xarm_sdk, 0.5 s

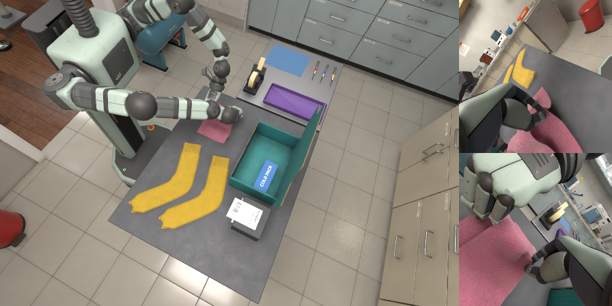R 593 48 54, -1 1 -100, 9 100 1, 0, tips 13 33 103, 14 47 104, 6 38 53, -8 36 47. L 477 57 56, 0 -1 -100, 8 100 -1, 0, tips 13 -33 103, 14 -47 104, 6 -38 53, -8 -36 47. Base. Camera 748 -533 929, -11 43 -89, 94 35 5
right.set_servo_cartesian([592.6, 48.3, 53.6, 179.6, -0.4, 175.0])
right.set_gripper_position(0)
right.move_thumb(13.2, 32.9, 103.2)
right.move_index(13.7, 47.0, 104.3)
right.move_middle(5.7, 37.9, 52.9)
right.move_ring(-8.4, 35.9, 46.9)
left.set_servo_cartesian([476.8, 56.8, 56.2, -179.5, 0.2, 175.4])
left.set_gripper_position(0)
left.move_thumb(13.0, -33.1, 102.9)
left.move_index(13.8, -46.5, 103.6)
left.move_middle(5.7, -37.7, 52.8)
left.move_ring(-8.3, -36.4, 46.8)
base.move(0.0, 0.0, 0.0)

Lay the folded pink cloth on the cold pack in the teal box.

right.set_servo_cartesian([593.4, 48.0, 57.4, 179.6, -0.6, 175.0])
right.move_thumb(13.1, 38.7, 101.5)
right.move_index(14.3, 41.3, 102.9)
right.move_middle(5.7, 38.0, 53.0)
right.move_ring(-8.3, 35.4, 47.3)
left.set_servo_cartesian([477.4, 56.6, 58.4, -179.5, 0.0, 175.4])
left.move_thumb(13.0, -35.7, 102.0)
left.move_index(13.6, -44.2, 102.6)
left.move_middle(5.7, -37.8, 52.9)
left.move_ring(-8.3, -35.7, 47.3)
base.move(0.1, -0.1, 0.0)
